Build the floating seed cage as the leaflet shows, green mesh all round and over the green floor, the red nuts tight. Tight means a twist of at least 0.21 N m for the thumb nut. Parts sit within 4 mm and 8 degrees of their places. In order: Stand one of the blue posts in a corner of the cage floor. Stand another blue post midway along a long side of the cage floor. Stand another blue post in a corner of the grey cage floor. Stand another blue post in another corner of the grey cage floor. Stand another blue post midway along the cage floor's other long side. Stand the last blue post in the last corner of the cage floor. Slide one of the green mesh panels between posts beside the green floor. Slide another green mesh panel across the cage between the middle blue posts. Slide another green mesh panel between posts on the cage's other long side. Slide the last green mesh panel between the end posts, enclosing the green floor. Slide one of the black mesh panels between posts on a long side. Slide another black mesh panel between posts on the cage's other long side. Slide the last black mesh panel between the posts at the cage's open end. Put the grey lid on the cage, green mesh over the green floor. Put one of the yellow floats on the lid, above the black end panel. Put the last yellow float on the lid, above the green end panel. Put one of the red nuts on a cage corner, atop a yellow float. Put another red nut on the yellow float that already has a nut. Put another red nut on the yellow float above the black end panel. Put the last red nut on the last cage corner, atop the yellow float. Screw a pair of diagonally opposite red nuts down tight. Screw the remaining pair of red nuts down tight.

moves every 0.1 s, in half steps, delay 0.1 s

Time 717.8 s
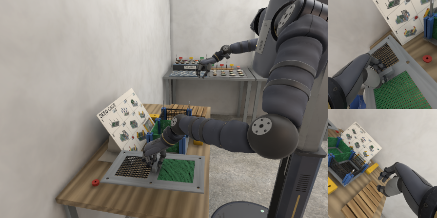C524 R558586577470595498405470493014t515532625i524561625m506561625r490540566l478539560e669529560 L485629410499600500598501479010t516467624i525442626m504442625r491459557l480462554e553559340

L499412504500502500500e481462480
L503414514500510500500
L506418527500518498500
L508428545500524498500
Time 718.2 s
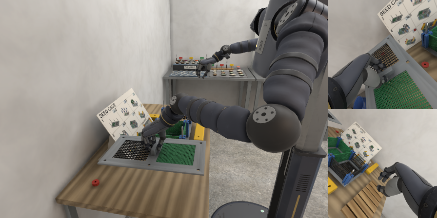C524 R558586577470595498405470492014t515532625i524561625m506561625r490540566l478539560e669529560 L486610412499600500596501474010t516467624i525442626m503442625r491459557l480462554e550551336

L511438559500532500500
L514452571500536500500
L513462577500536500500
L517474582502536500500
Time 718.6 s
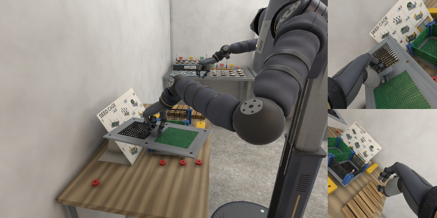C524 R558586577470595498405470493014t515532625i524561625m506561625r490540566l478539560e669529560 L488598426500600500587500451010t516467624i525442626m503442625r491459557l480462554e543549338

L517482582502536500500
L517486582500538500500e462504548
L517490582500538500500e461502552
L517494584502536500500e465504555
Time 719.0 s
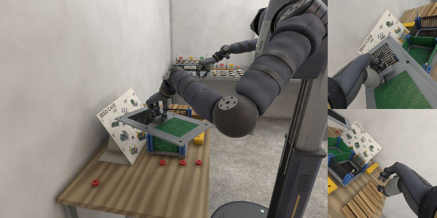C524 R558586577470595498405470493014t515532625i524561625m506561625r490540566l478539560e669529560 L492595444500600500570500429010t516467624i525442626m503442625r491459557l480462554e535551348

L517498584502536500500
L517498582500536500500
L517498582500536500500
L517496584500536500500
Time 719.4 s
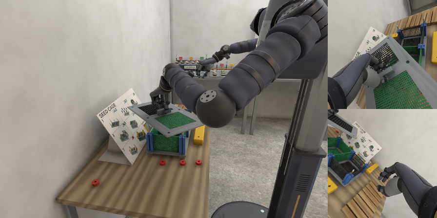C524 R558586577470595498405470493014t515532625i524561625m506561625r490540566l478539560e669529560 L495595462500600500548500412010t516467624i525442626m503442625r491459557l480462554e528552362

L517498584502536500500
L517500582502536500500
L517502582500536500500
L517506582500538500500
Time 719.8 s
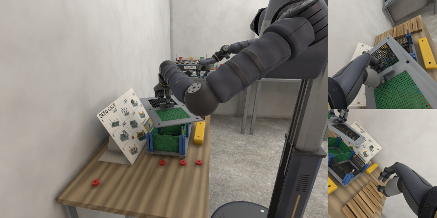C524 R558586577470595498405470493014t515532625i524561625m506561625r490540566l478539560e669529560 L499595481501600500522500402010t516467624i525442626m503442625r491459557l480462554e522551378

L517510582502538500500
L516516580502536500500
L518524578500534502500
L516538570500530502500
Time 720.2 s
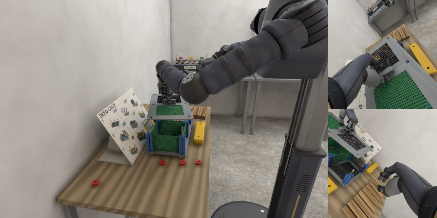C524 R558586577470595498405470493014t515532625i524561625m506561625r490540566l478539560e669529560 L502599499501600500494500400010t516467624i525442626m503442625r491459557l480462554e521550397

L514550560502524500500
L509554539502514500500e514500554
L504548520500506502500e507496529
L499526504e503498512
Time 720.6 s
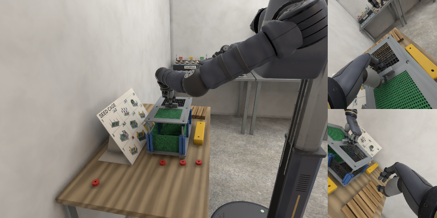C524 R558586577470595498405470493014t515532625i524561625m506561625r490540566l478539560e669529560 L505610511501600500478500402010t516467624i525442626m503442625r491459557l480462554e524551414

L500506498e500500502
Le500498498
hold
hold
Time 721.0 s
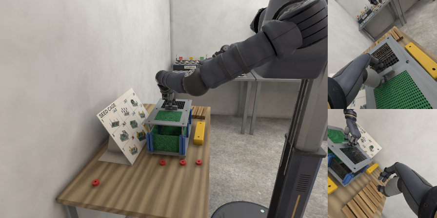C524 R558586577470595498405470492014t515532625i524561625m506561625r490540566l478539560e669529560 L505612511501600500478500402010t516467624i525442626m503442625r491459557l480462554e525550415

hold
hold
hold
hold
L502500502503502497500
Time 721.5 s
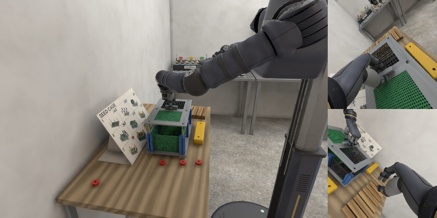C524 R558586577470595498405470493014t515532625i524561625m506561625r490540566l478539560e669529560 L505612511500600500478500402010t516467624i525442626m503442625r491459557l480462554e525550415

L503500505505504495500e499498504
L503500505503504497500
hold
hold
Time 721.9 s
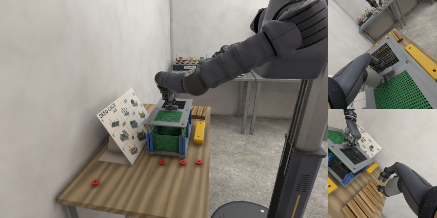C524 R558586577470595498405470493014t515532625i524561625m506561625r490540566l478539560e669530560 L505613512503600502476503403010t516467624i525442626m503442625r491459557l480462554e525550416

L500496498
hold
hold
hold
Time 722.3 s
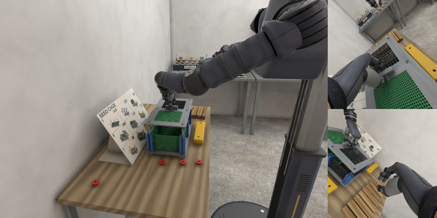C524 R558586577470595498405470493014t515532625i524561625m506561625r490540566l478539560e669530560 L505613512503600502476503403010t516467624i525442626m503442625r491459557l480462554e525550416

hold
L500500500e496494501
L500502500502500498500e496492501
L500502500e496492501
L502506498500500500500e496494501
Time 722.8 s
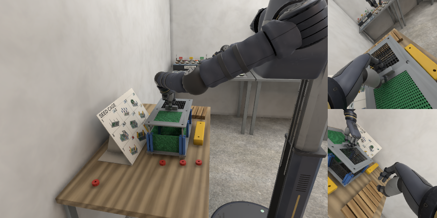C524 R558586577470595498405470493014t515532625i524561625m506561625r490540566l478539560e669530560 L505613512503600503476504403010t516467624i525442626m503442625r491459557l480462554e524549416

L502506500e497494503
L502508500e498494502
L500506500e498494502
L500504498e497496503
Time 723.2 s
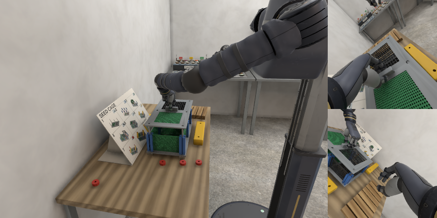C524 R558586577470595498405470493014t515532625i524561625m506561625r490540566l478539560e669529560 L505615512503600503476504403010t516467624i525442626m503442625r491459557l480462554e524548417

hold
hold
hold
hold
L500512500
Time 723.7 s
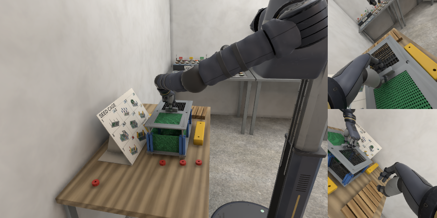C524 R558586577470595498405470493014t515532625i524561625m506561625r490540566l478539560e669530560 L505616512503600503476504403010t516467624i525442626m503442625r491459557l480462554e523548417

L500524500
L502532500
L500534500
L502534500
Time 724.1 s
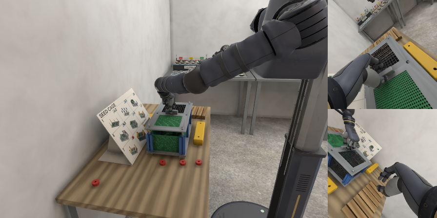C524 R558586577470595498405470493014t515532625i524561625m506561625r490540566l478539560e669530560 L505620512504600503476504403010t516467624i525442626m503442625r491459557l480462554e526550419

L502528500
L502522498
L500512500
hold
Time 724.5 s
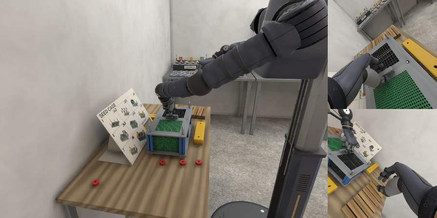C524 R558586577470595498405470493014t515532625i524561625m506561625r490540566l478539560e669530560 L505627512504600503476504403010t516467624i525442626m503442625r491459557l480462554e529553422

L500500498
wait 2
L500502498t501482494i498508498m501508497l499500500
L500500498t501500500i500501500m500501500l500500501
Lt500501500i500499500m500499500l501500500
L500496500t500502499i500497499m499497499l501500500
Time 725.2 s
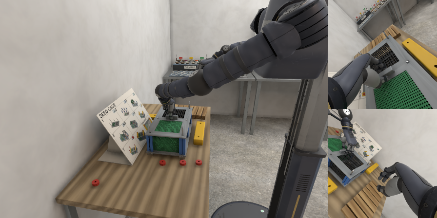C524 R558586577470595498405470493014t515532625i524561625m506561625r490540566l478539560e669530560 L505628512503600503476504403012t516468624i526441627m504442626r491459557l479462554e529553423

L500478500t500503499i500496499m499496499
L500456500t499507500i500490499m500492500r500501502l500500501
L500436498t499515500i499484500m501485501l500500503e467472471
L502426500t499520501i499479500m502478501r499500505e465464471
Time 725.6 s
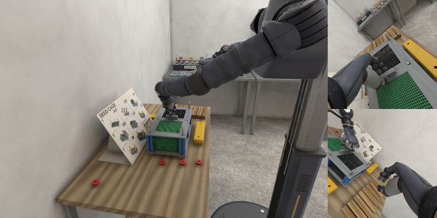C524 R558586577470595498405470493014t515532625i524561625m506561625r490540566l478539560e669530560 L505623512503600503476504403021t516473624i526436625m503437625r491459558l479462554e527551420

L500436500t500522500i499478500m502477500r499500504
L500456500t500514500i499485500r500501503l500499503
L500478500m501493500r500500502
Lm501498500r500500502l500499502
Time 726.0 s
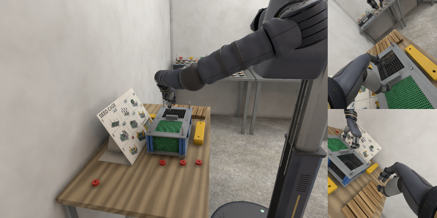C524 R558586577470595498405470493014t515532625i524561625m506561625r490540566l478539560e669530560 L505610512503600503476504403071t515496624i524410626m505411625r490460562l479462557e521545415

Lr500500502
Lr500500502
B500500499
B500500489
B500500472
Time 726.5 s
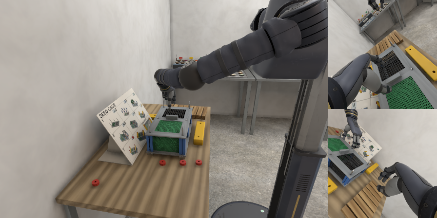C524 R558586577470595498405470493014t515532625i524561625m506561625r490540566l478539560e669530560 L505609512503600503476504403075t515498624i524408626m506409626r490460565l479461559e521545415

R504500501 L502498501 B500500455
L505498505 B500500446
B500500448
B500500459
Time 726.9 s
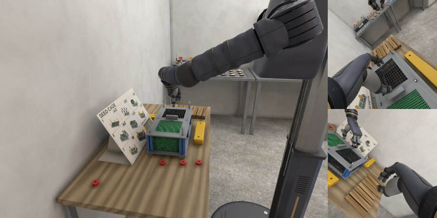C524 R575586583470595502405470504014t515532625i524561625m506561625r490540566l478539560e683530553 L515609525504600503465504407075t515498624i524408626m506409626r490460566l479461559e519545427

B501500477
R494498496 L493500494 B503500490
B507500488
L495502498 B513500474
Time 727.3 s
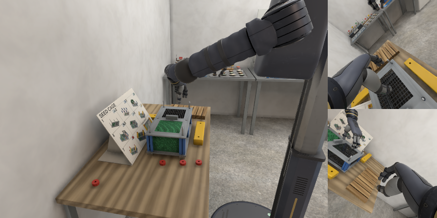C524 R587586587470595504405470512014t515532625i524561625m506561625r490540566l478539560e691530547 L522609534504600502457503410075t515498624i524408626m506409626r490460566l479461559e517545436

L500502504 B521499457
R503504505 B527499443
B531498432
L499502503 B535497423
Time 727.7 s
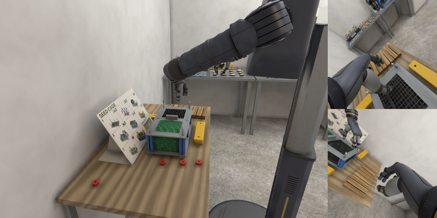C524 R593586593471595507407470521014t515532625i524561625m506561625r490540566l478539560e694530544 L524609546504600502449504414075t515498624i524408626m506409626r490460566l479461559e510545449

R502498499 B537496419
B538496419
L503500500 B538496422
B536496427
